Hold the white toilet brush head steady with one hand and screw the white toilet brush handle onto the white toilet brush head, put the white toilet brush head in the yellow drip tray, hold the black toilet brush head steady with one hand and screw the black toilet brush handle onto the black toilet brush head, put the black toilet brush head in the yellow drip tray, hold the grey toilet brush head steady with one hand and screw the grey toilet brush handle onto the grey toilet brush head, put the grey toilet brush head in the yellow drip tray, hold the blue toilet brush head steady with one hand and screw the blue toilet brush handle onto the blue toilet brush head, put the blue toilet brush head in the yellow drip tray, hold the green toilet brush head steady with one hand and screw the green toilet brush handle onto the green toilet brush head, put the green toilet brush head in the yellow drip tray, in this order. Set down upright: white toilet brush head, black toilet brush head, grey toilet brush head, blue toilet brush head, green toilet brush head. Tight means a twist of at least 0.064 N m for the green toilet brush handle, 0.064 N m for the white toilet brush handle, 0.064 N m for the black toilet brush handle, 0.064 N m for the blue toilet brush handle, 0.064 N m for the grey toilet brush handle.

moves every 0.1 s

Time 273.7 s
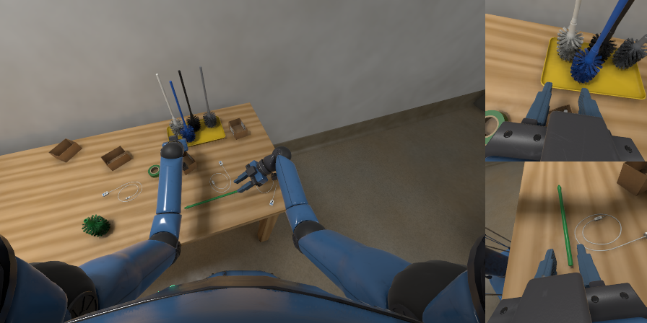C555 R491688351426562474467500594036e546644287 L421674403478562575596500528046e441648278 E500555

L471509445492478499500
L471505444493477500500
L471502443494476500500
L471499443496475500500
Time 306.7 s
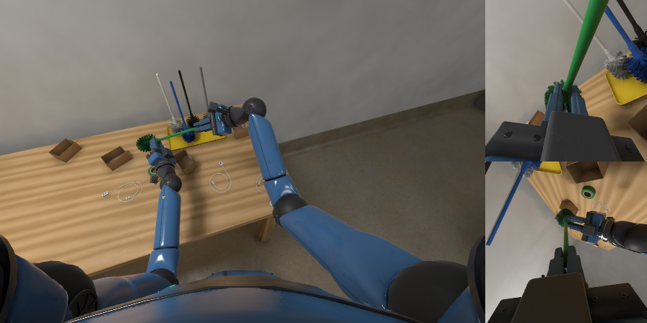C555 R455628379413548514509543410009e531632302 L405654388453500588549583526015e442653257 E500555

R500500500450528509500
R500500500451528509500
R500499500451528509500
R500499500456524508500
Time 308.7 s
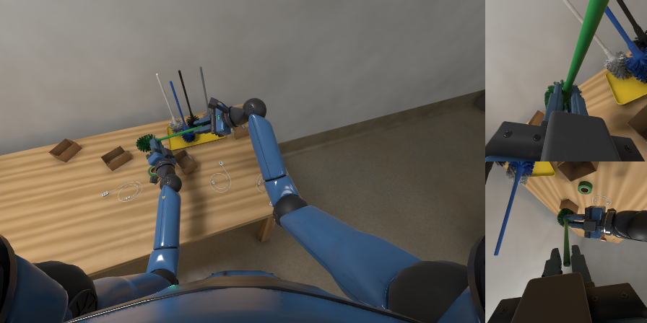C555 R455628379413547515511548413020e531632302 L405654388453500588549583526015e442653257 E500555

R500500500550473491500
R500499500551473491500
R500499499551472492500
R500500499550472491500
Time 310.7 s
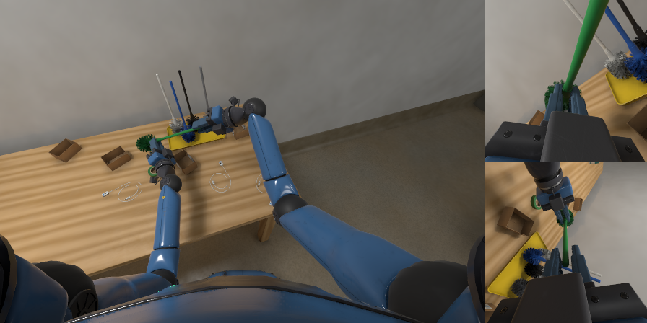C555 R455627380413547515451416477020e531632302 L405654388453500588549583526015e442653256 E500555

R501500499525487496500
R500500499
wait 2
R500500500500500500480
hold
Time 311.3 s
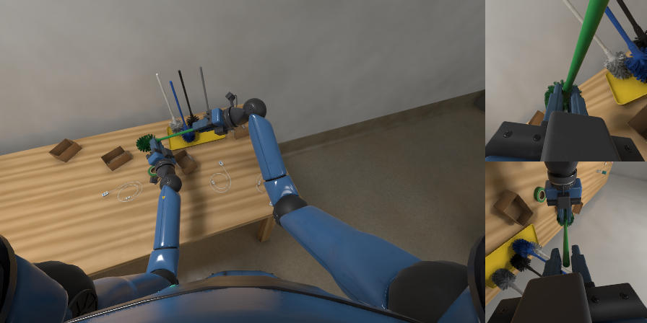C555 R455628379413547515451421462020e531632302 L405654388453500588549583526015e442653256 E500555

hold
hold
hold
hold
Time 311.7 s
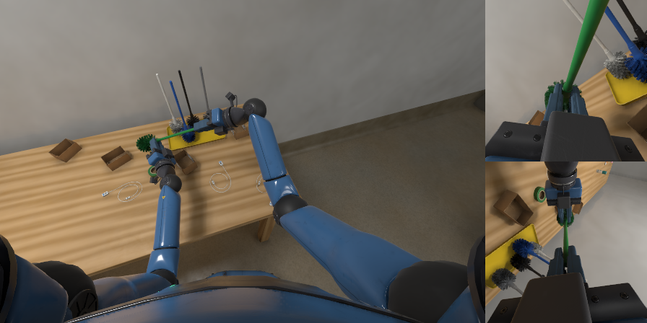C555 R455628380413547515451421462009e531632302 L405654388453500588549583526015e442653257 E500555

R500499499494504501500
R500499499474514504500
R500500500457523507500
R500500500451526509500
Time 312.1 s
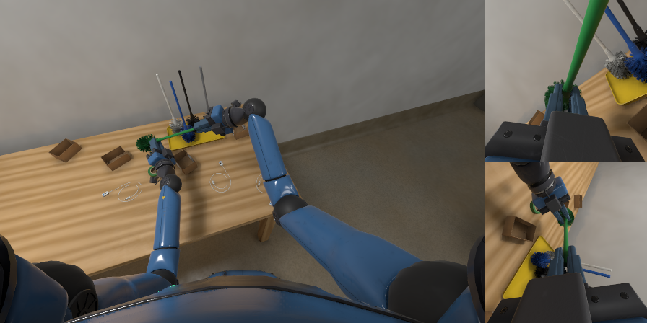C555 R455628379413547515454412513009e531632302 L405654388453500588549583526015e442653257 E500555

R500499500450527509500
R500499499450527509500
R500499499450527509500
R500499500450527509500
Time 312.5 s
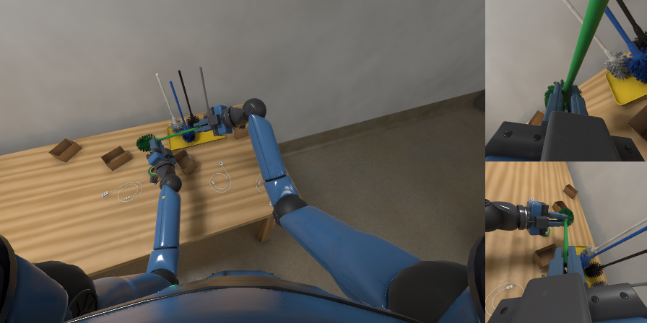C555 R455628379413548515486449585009e531632302 L405654388453500588549583526015e442653257 E500555

R499499500450527509500
R500499500450528509500
R500499500450528510500
R500499500450528510500
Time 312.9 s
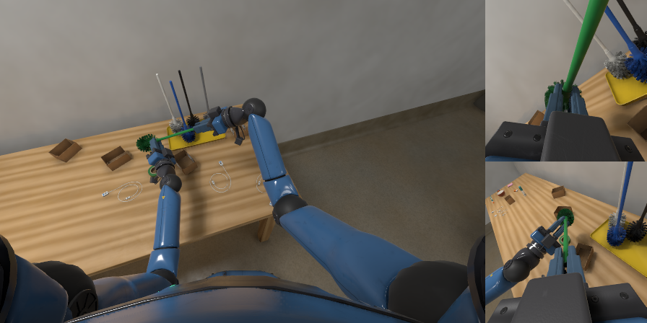C555 R455628379413547515529524593009e531632302 L405654388453500588549583526015e442653257 E500555

R500499500450528509500
R500499500450527509500
R500499500450528509500
R500499500450528509500
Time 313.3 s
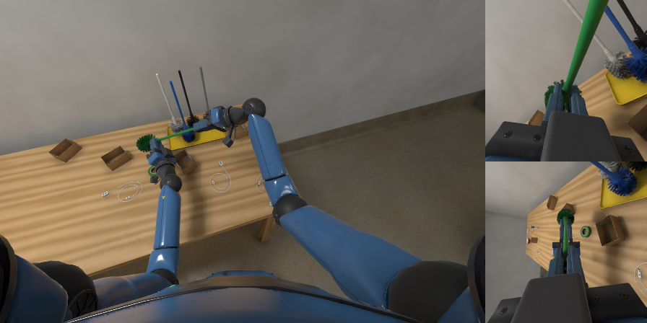C555 R455628379413548514550581531009e531632302 L405655388453501588549583526015e442653257 E500555

R500500500450528509500
R500500500450528509500
R500499500450528509500
R500499500451527509500
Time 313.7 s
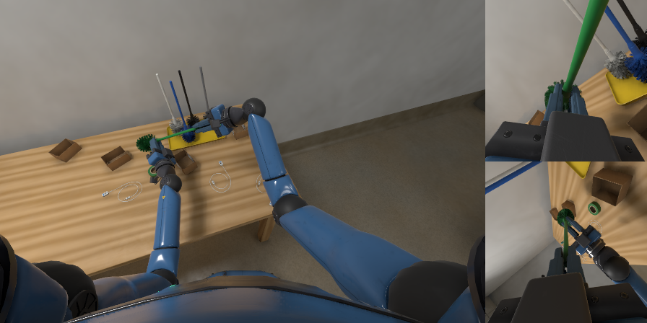C555 R455628379413548514533577446009e531632302 L405654388453500588549583526015e442653257 E500555

R500499500451527509500
R500500500450528509500
R500500500450528509500
R500499500450528509500
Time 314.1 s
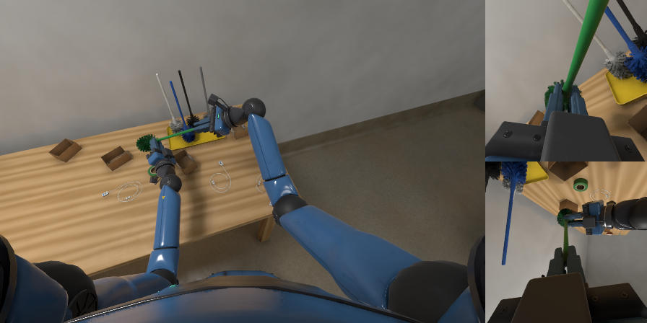C555 R455628379413547514493516402009e531632302 L405655388453500588549583526015e442653257 E500555

R500499500450528509500
R501500500450528509500
R501500500456524508500
R500500500475514504500
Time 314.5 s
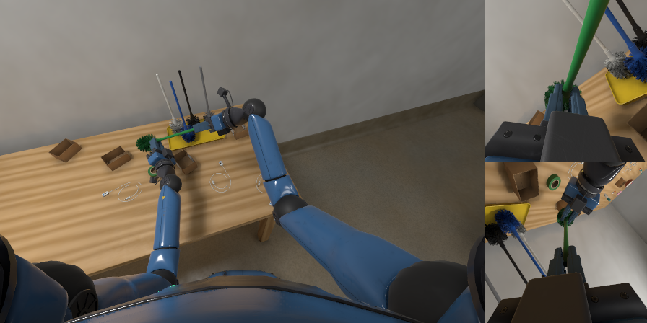C555 R455628380413547515460451423009e531632302 L405655388453500588549583526015e442653256 E500555

hold
R500499499499501500500
L500499500501499500500
hold
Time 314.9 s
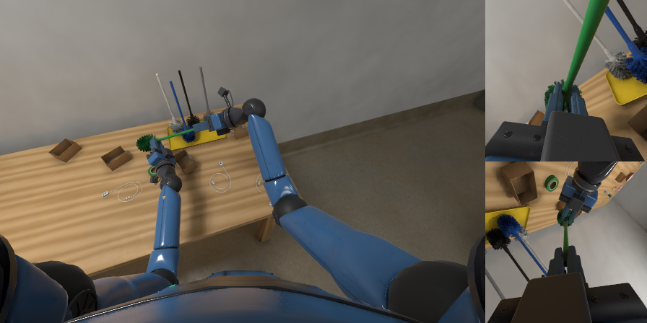C555 R455628379413547515459449425009e531632302 L405655388453500588549583527015e442653257 E500555

hold
R500500500500500500523
hold
hold
L500499499
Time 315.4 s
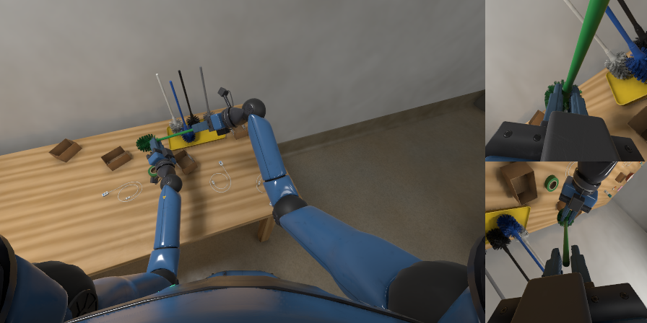C555 R455628379413547515459449425026e531632302 L405655388452500588549583527015e442653257 E500555

hold
hold
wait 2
R502498499501499500500
R505497499502499500500
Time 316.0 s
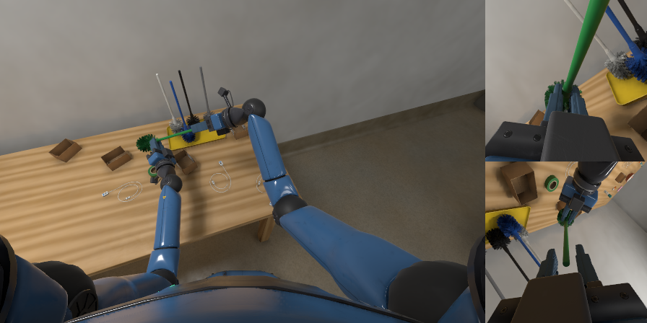C555 R455627379413547515459449424032e531632302 L405654388452500588549583527015e442653257 E500555

R508496499504498499500 L500499501500500499500
R511494498506497499500 L499498503500500497500
R514492496507496499500 L499497508501498490500
R517491494508495499500 L500496514501496483500
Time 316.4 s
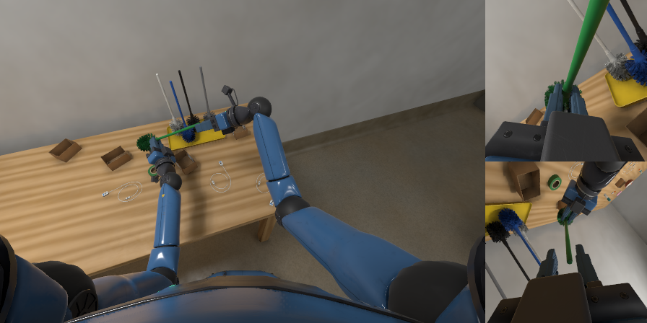C555 R459626379413547515461455419032e533633302 L405654389452502588552581527015e442653259 E500555

R519491491509495499500 L506498522500496475500
R518492486508495498500 L516501529498498469500
R516494481506496498500 L529502531495501467500
R514495478505497499500 L542501530493506468500
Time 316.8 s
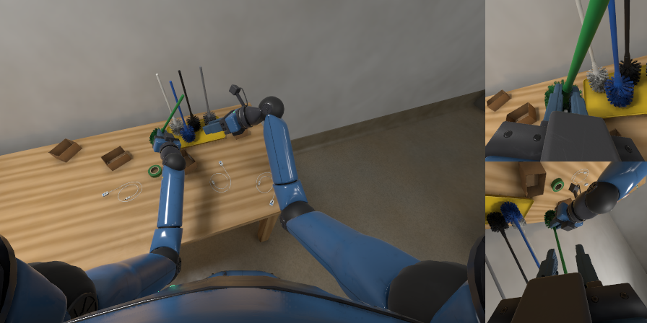C555 R468622372413547515467467411032e537636298 L412654401455527585582549528015e442650272 E500555

R511497475503498500500 L551498526492510471500
R509498474 L555494523492513474500
R507499477 L554493520493514478500
R505499482 L550495520494513482500
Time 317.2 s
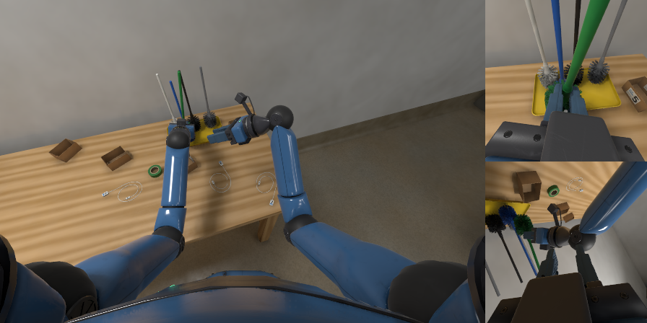C555 R472621362413547515468470410032e539641291 L435652412486550586599514508015e443645285 E500555

R503500488 L537503526496510487500
R501500493 L524512532497507492500
R500500497 L512522534499504496500
L503529533
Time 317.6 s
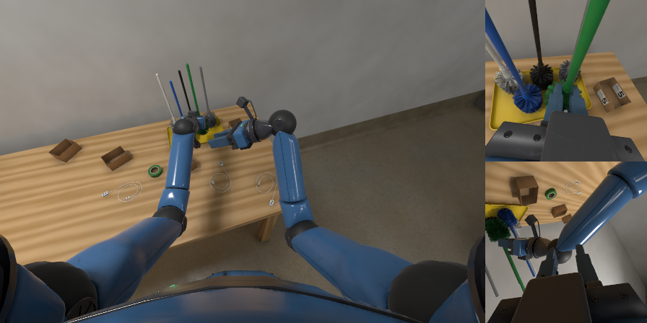C555 R473621358413547515468470410032e540643289 L447657426503555584600500497015e444638298 E500555

L499531526
R500499499 L498530518
L498527511
L497522506
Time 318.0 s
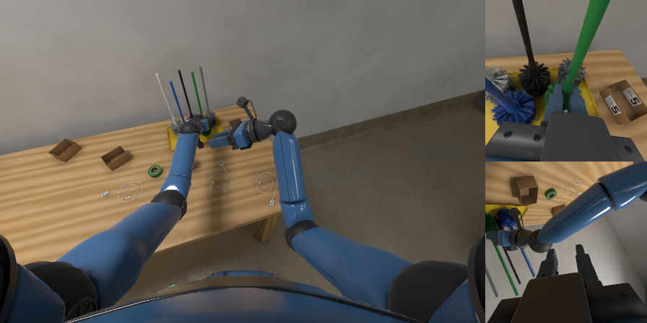C555 R473621358413547515468470410032e540643289 L448671435503554584600500496015e444631306 E500555

L498516502
L499510501
L499506500
L499503500
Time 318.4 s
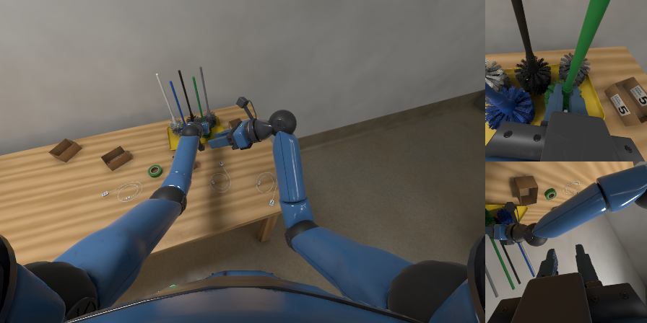C555 R473621358413547515469470410032e540643289 L447676436503554584600500497015e444630308 E500555

hold
L500501499
R500500500
hold
L500501500499500500525
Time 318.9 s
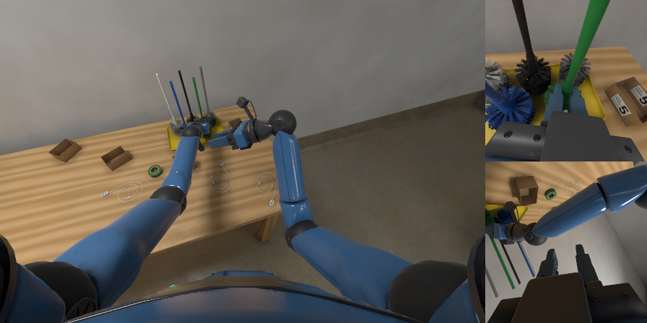C555 R473621358413547515469470410032e540643289 L447676436503554584600501497015e444630308 E500555

hold
hold
L500501499
hold
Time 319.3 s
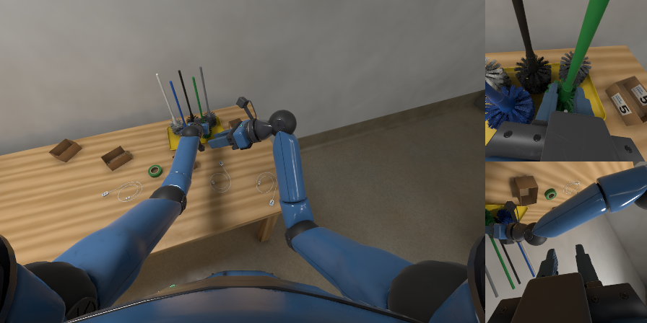C555 R473621358413547515469470410032e540643289 L447677436503555584600500497036e444630308 E500555

hold
hold
hold
L500497496
L500495491
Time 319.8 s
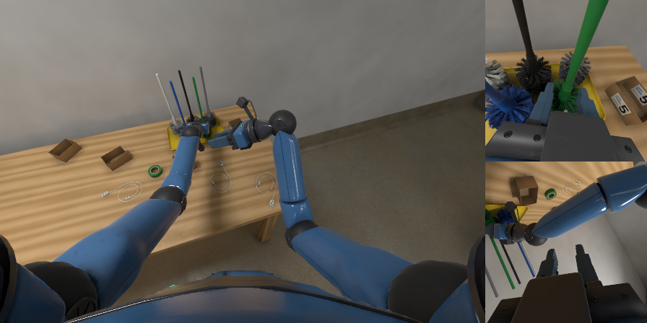C555 R473621358413547515469470410032e540643289 L447676435503555584600500497040e444630307 E500555

L499492481
L499488473
L499485463
L499483456
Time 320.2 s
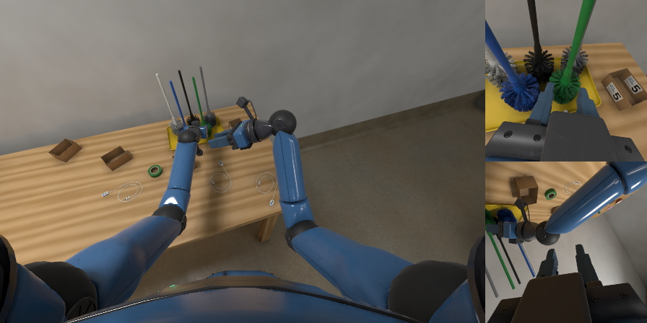C555 R473621358413547515469470410032e540643289 L447671424503555584600500497040e444640294 E500555

L499483451
L499482448
L499483451
L499484458
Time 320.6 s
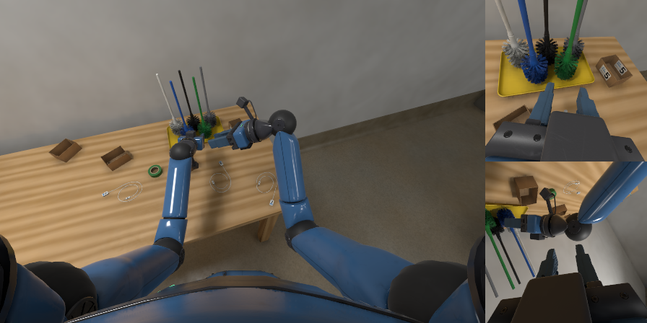C555 R473621358413547515469470410032e540643289 L446664404503555584600500497040e444649274 E500555

L500488471
L500494483
L500497493
hold
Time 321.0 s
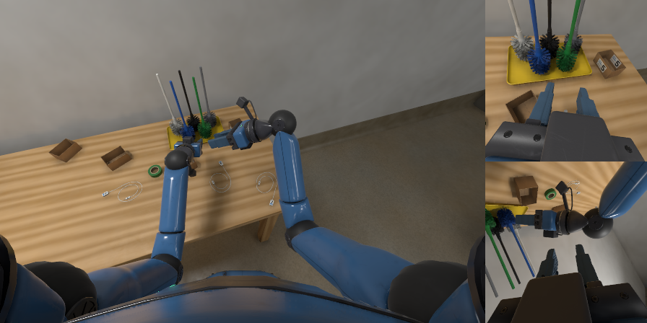C555 R473621358413547515469470410032e540643289 L446660392503555584600500497040e444651267 E500555

hold
L500500500
hold
hold
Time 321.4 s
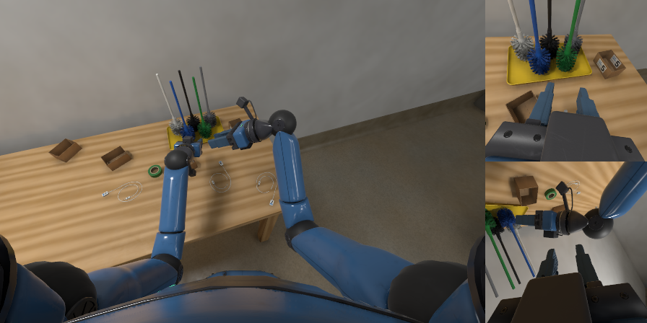C555 R473621358413547515469470410032e540643289 L446660392503555584600500497040e444651267 E500555

hold
hold
hold
hold
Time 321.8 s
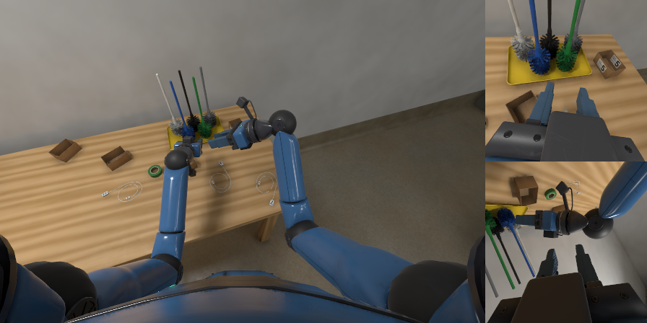C555 R473621358413547515469470410032e540643289 L446660392503555584600500497040e444651267 E500555

done
